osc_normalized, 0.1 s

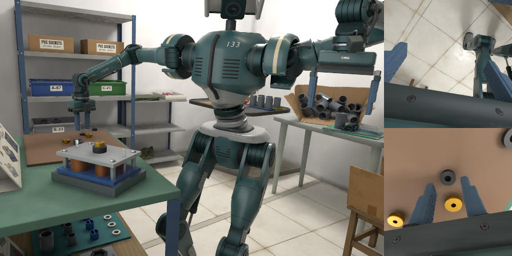R 245 -586 48, 0 0 -100, -100 3 0, 36. L 293 425 279, 0 0 -100, 0 -100 0, 110. Base. Camera 1037 505 361, -82 -53 -22, -55 83 5

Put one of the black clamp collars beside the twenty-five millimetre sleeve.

[0.000, 0.000, -0.009, 0.000, 0.000, 0.000, 0.35, 0.000, 0.000, 0.000, 0.000, 0.000, 0.000, -1.00, 0.000, 0.000, 0.000]
